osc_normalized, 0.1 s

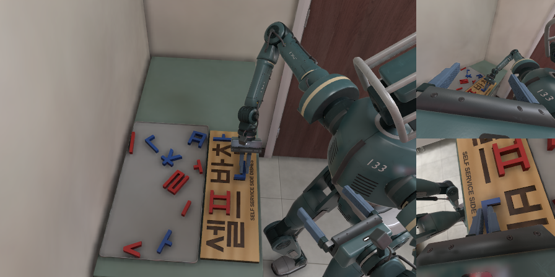R 270 -286 843, 28 52 -81, 88 -47 0, 11. L 346 124 1291, 5 -100 -7, -100 -5 0, 110. Base. Camera 744 367 1946, -29 -58 -76, -91 42 2

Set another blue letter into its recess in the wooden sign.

[0.000, 0.001, -0.016, 0.000, 0.000, 0.000, 1.00, 0.000, 0.000, 0.000, 0.000, 0.000, 0.000, -1.00, 0.000, 0.000, 0.000]
